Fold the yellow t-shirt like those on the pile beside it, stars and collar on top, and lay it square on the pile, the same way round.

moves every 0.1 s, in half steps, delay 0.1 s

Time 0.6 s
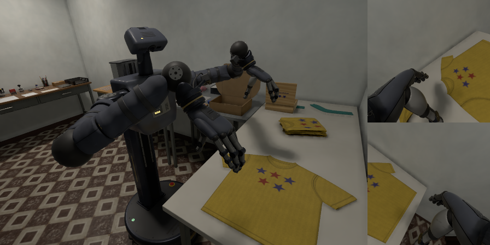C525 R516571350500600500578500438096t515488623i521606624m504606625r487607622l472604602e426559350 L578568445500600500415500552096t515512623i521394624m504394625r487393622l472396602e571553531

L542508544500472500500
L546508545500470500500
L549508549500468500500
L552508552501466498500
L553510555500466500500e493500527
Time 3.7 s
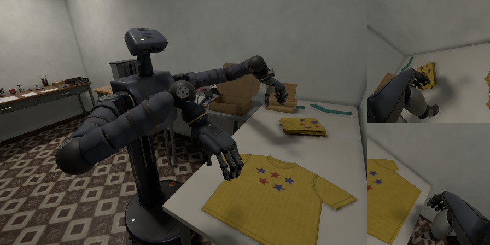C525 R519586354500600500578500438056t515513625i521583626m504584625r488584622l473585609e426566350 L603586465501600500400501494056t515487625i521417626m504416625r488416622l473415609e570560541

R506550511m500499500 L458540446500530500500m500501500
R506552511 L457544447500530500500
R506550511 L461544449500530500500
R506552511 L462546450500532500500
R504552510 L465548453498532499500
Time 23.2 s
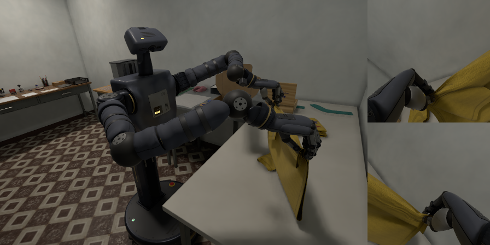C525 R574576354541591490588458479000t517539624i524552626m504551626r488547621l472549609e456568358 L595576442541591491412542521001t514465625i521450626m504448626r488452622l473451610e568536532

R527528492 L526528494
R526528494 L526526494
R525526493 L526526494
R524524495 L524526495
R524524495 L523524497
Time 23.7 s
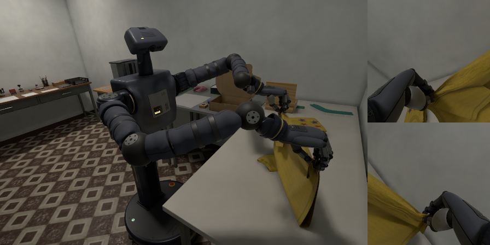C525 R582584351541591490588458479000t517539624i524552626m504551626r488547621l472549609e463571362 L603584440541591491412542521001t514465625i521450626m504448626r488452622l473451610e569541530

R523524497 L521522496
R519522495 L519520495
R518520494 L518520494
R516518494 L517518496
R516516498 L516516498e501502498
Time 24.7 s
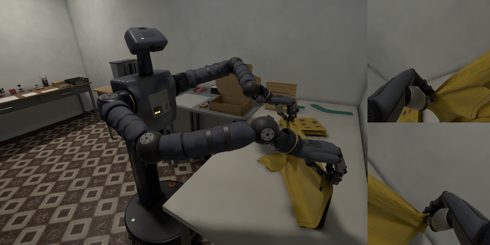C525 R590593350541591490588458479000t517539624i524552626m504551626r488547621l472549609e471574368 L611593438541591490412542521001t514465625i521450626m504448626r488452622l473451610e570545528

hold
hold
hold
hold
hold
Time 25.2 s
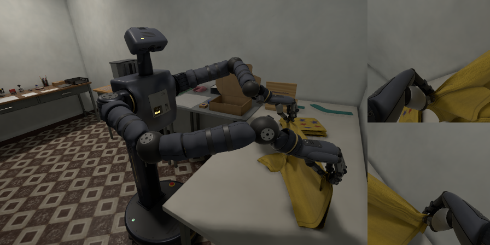C525 R590593350541591490588458479000t516539624i524552626m504551626r488547621l472549609e471574368 L611593438541591490412542521001t514465625i521450626m504448626r488452622l473451610e570545528

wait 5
R507504499 L507504499
R515510495 L514510497
R519514495 L519514497
R518514494 L519514497
R514512497 L515514495
R510510498 L510512498
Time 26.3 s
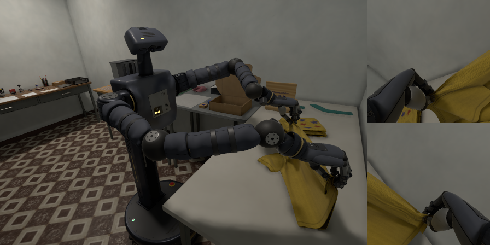C525 R594596349541591490588458479000t516539624i524552626m504551626r488547621l472549609e475574371 L615595437541591490412542521001t514465625i521450626m504448626r488452622l473451610e571547527

R507508499 L505510498
R501510498 L500508500
R494512500 L493510501499500497500
R486514503499500497500 L488514504500500496500
R481516503498500495500 L481516503500500496500
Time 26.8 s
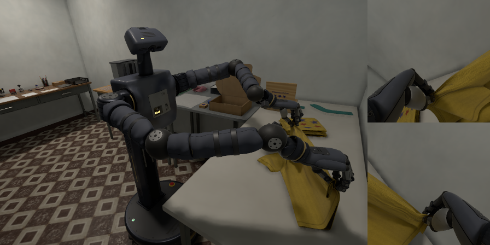C525 R595598349541591490588458479000t516539624i524552626m504551626r488547621l472549609e476575372 L616598437541591490412542521001t514465625i521450626m504448626r488452622l473451610e571548526

R479518504498500495500 L479516504500500496500e501504498
R476520505500500496500 L476520505498500495500e501504498
R474522506500500496500 L475522507498500495500
R473524508500500496500 L473524508500500496500
R473524508500500496500e466520482 L471526507500500496500
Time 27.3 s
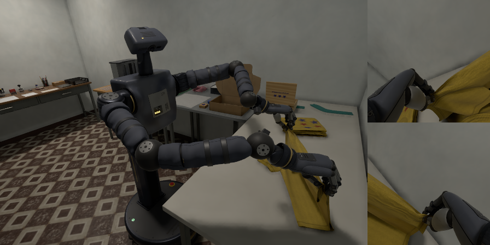C525 R589604350545588489586453479000t516539624i524552626m504551626r488547621l472549609e466583366 L610604438546588489414547520001t514465625i521450626m504448626r488452622l473451610e572551527

R472526506500500496500 L471526507
R472526506498500495500 L472526506500500496500
R471526507498500495500 L472526506500500496500
R472524506500500496500 L473526508498500495500
R472524506500498496500m501490495 L473524508
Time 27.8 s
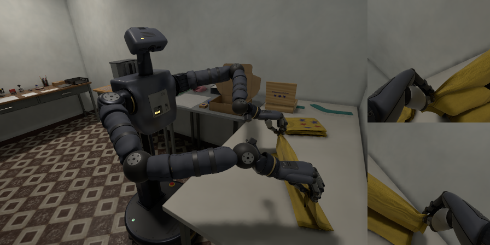C525 R581611352549586488584449480000t516539624i524552626m504551626r488547621l472549609e456589363 L602611440549586489416550520001t514465625i521450626m504448626r488452622l473451610e572555526

R475524507500498496500 L474522506500500496500e501508487
R476522505500500496500 L476520505500500496500
R479520504500500496500 L479520504500500496500
R481516503498500495500 L482518506500500496500
R485512505 L485512505498500495500
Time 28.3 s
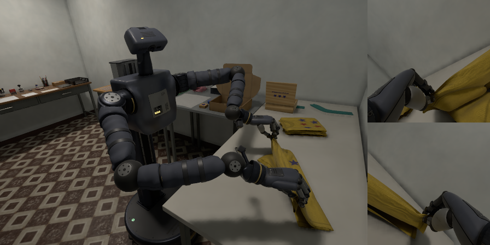C525 R575617353553584487582445480000t516539624i524552626m504551626r488547621l472549609e449596362 L596616441553584488418554520001t514465625i521450626m504448626r488452622l473451610e572558523

L490506502
hold
L500500500
hold
hold
hold
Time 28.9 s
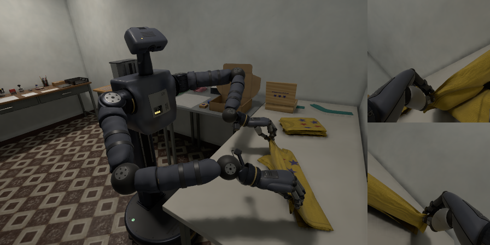C525 R574618354554583487581445481000t516539624i524552626m504551626r488547621l472549609e448597363 L595618442554583487419556519001t514465625i521450626m504448626r488452622l473451610e572559523

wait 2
R503494499 L504494500501500503500
R507488499501500503500 L509486499
R514480497500500504500 L514478497501500503500
R519472495500500504500 L519474495500500504500
R524466495501500507500 L524470495501500507500
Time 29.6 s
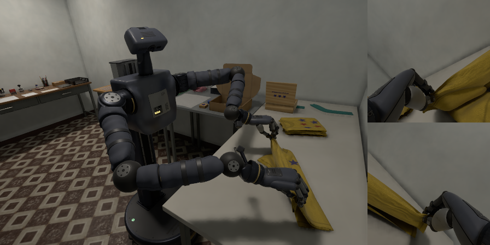C525 R576614353552585487582447480000t516539624i524552626m504551626r488547621l472549609e451593362 L598614441552585488418553520001t514465625i521450626m504448626r488452622l473451610e572557525

R526464496502500510500 L526464496502500510500e496472509
R526462494502500510500 L526462496502500510500
R524462495503500508500 L526462494501500507500
R524462495501500507500 L525464493501500507500
R524464495500500506500 L524466495
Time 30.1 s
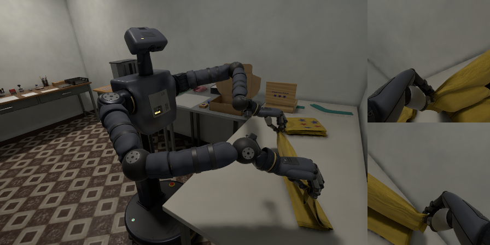C525 R583604351545589489586454479000t516539624i524552626m504550626r488547621l472549609e461583363 L604605439545589489414546521001t514465625i521450626m504448626r488452622l473451610e571551527

R522464494500500504500 L523464497500500504500
R519464495500500504500 L521466496500500504500
R519466495501500503500 L519468495500500504500e497480503
R517470496501500503500 L517472496501500503500
R512474496501500503500 L512476498
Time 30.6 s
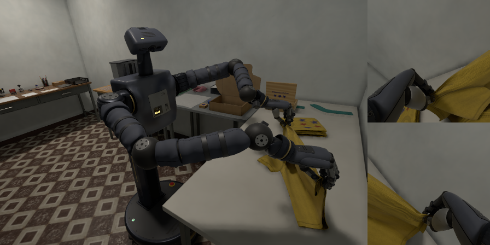C525 R588596350542590490588457479000t516539624i524552626m504550626r488547621l472549609e468576366 L610596438541591490412542521001t514465625i521450626m504448626r488452622l473451610e571547528

R510478498 L510478498
R507484499 L507484499
R505488498 L504488500500500500500
hold
hold
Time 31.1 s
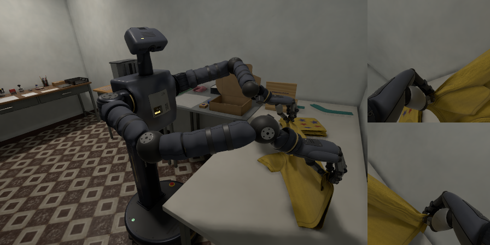C525 R590592350541591490588458479000t516539624i524552626m504550626r488547621l472549609e471573368 L611592438541591490412542521001t514465625i521450626m504448626r488452622l473451610e570546528

L500500500
hold
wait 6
R498502499 L500502500
R498506499e497496497 L500506500
R498510499 L497512501
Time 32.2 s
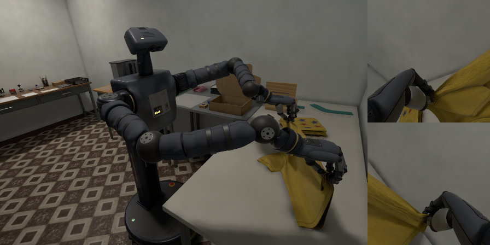C525 R590592350541591490588458479000t516539624i524552626m504550626r488547621l472549609e471573368 L611593438541591490412542521001t514465625i521450626m504448626r488452622l473451610e570546528

R497512501 L497516501
R495514502499500497500 L495516502
R490514502 L490516502499500497500
R487516501500500496500 L486518503500500496500
R483518504500500496500 L483518504500500496500
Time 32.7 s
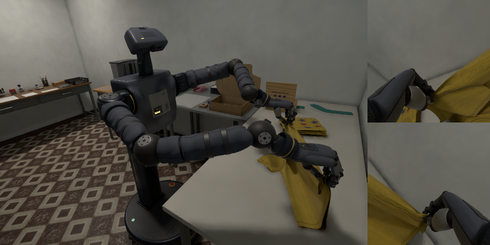C525 R588596350543590490587456479000t516539624i524552626m504550626r488547621l472549609e468576366 L610598438543590490413544521001t514465625i521450626m504448626r488452622l473451610e571548528

R479520504498500495500 L481520505498500495500
R478522506 L478522506498500495500e501504498
R476524505500500496500 L475524507500500496500
R474524506500500496500 L474524506500500496500
R472526506500500496500 L474526506500500496500
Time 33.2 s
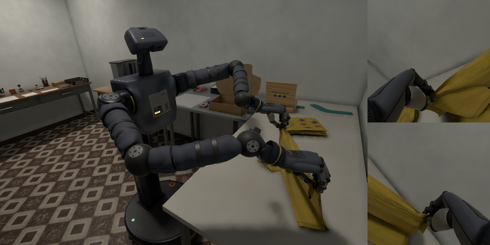C525 R583602351546588489585452479000t516539624i524552626m504551626r488547621l472549609e462581363 L605603439546588489414547521001t514465625i521450626m504448626r488452622l473451610e571549527

R474524506500500496500 L474526506500500496500
R475526507500500496500 L474526506500500496500
R474526504498500495500 L474526506498500495500
R474526506 L474526506
R474524504500500496500 L474526504500500496500
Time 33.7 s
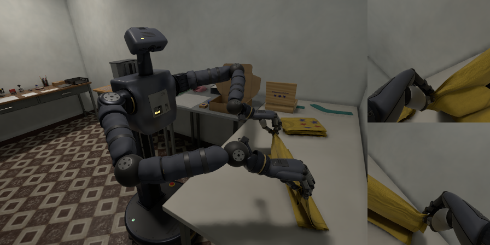C525 R576609353550586488583448480000t516539624i524552626m504551626r488547621l472549609e452590361 L597610441550586488417552520001t514465625i521450626m504448626r488452622l473451610e572555526

R476522505500500496500 L476524505500500496500
R479522504500500496500 L478522506500500496500e502508490
R481520505498498495500 L481520505498500495500e501510487
R483518504498500495500 L483516504e501510492
R486514503500500496500 L485514505500500496500e500510489
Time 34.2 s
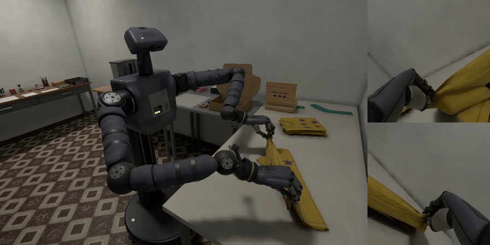C525 R570615354554583487581444481000t516539624i524552626m504551626r488547621l472549609e445596361 L592616442554583487419555520001t514465625i521450626m504448626r488452622l473451610e572558523

R490510504500500496500 L490510504500500496500
L495506502
hold
hold
hold
hold
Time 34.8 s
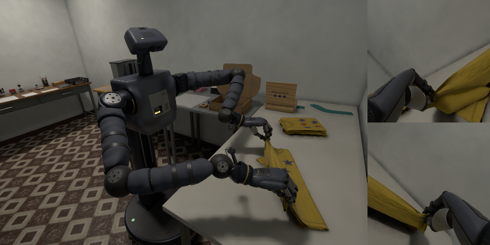C525 R569616355556582487580443481000t516539624i524552626m504551626r488547621l472549609e443598361 L590617443555582487420557519001t514465625i521450626m504448626r488452622l473451610e572559522

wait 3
R496504500 L496504500
R491510501 L490510502
R486516503 L486514503
R483520504 L485518505
R481524503 L482522506
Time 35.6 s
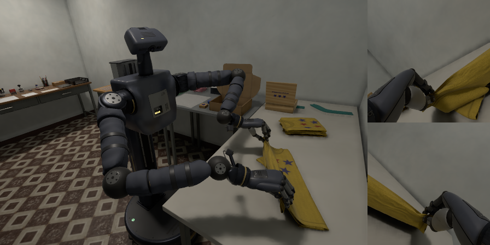C525 R567619355556582487580443481000t516539624i524552626m504551626r488547621l472549609e440600361 L588620443555582487420557519001t514465625i521450626m504448626r488452622l473451610e573561521

R481526505 L481522505
R479526504 L479522504
R477528503 L476524505
R476528505 L476524505e499516487
R477526508 L476522505e500510485
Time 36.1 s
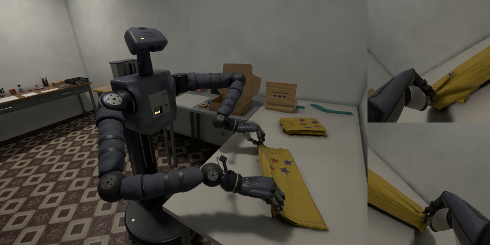C525 R561626357556582487580443481000t516539624i524552626m504551626r488547621l472549609e435605363 L582627445555582487420557519001t514465625i521450626m504448626r488452622l473451610e572566518

R478522506499500502500 L478520506
R479522504500500504500 L478522506501500503500
R479520504502500505500 L480520507502500505500
R481518505502500505500 L481518505502500505500
R485514505501500507500e490490492 L483516504501500507500
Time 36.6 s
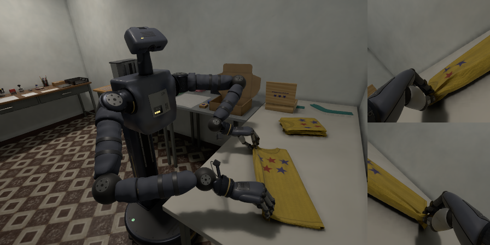C525 R555632358553584487581445480000t516539624i524552626m504551626r488547621l472549609e430607363 L576632446553584488419554520001t514465625i521450626m504448626r488452622l473451610e572569516

R488514504501500509500 L486512503501500509500
R488510502501500507500 L490510502501498507500
R490508502502500505500 L492508503502500505500
R493504501 L493504501501500503500
R496502500 L495502502
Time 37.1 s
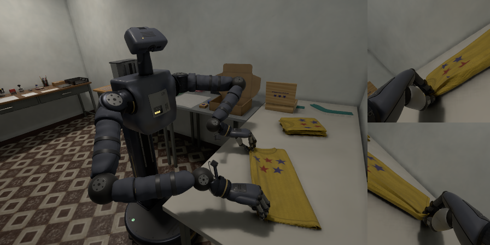C525 R553635359549587488584450479000t516539624i524552626m504551626r488547621l472549609e429605362 L574635447548587489416550521001t514465625i521450626m504448626r488452622l473451610e572570516

R497502501
hold
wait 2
R503496499 L503496499
R508492497 L507492499
R515484495 L514484497
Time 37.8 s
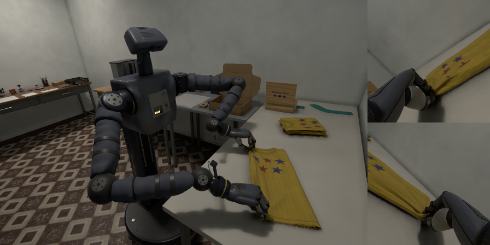C525 R553634359548587488584450479000t516539624i524552626m504551626r488547621l472549609e429605362 L574634447548587489416550520001t514465625i521450626m504448626r488452622l473451610e572570516

R521478496 L521478496e502478510
R526472494 L528472494e502474512
R531468493 L531468493e502474516
R535462493499500502500 L534464492499500502500e502470520
R538460492500500504500 L538460492500500504500
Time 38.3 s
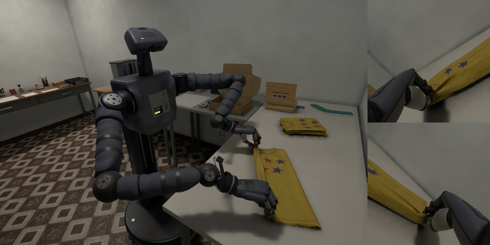C525 R559628357548587488584450479000t516539624i524552626m504551626r488547621l472549609e436600360 L580628445548587489415549520001t514465625i521450626m504448626r488452622l473451610e573564520

R539458490500500504500 L542458492
R541456491500500504500 L543458490501500503500
R541458491500500504500 L541458491500500504500
R541456491500500504500 L541456491500500504500
R541456489502500505500e546458504 L541458491502500505500e499470513
